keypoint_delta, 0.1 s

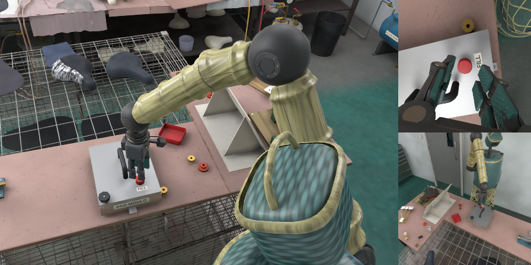R -130 914 765, -1 100 1, -18 0 -98, 41. Base. Camera 1906, 5 69 72, 100 -7 0

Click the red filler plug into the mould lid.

R499456500500500496502500505 B500500500
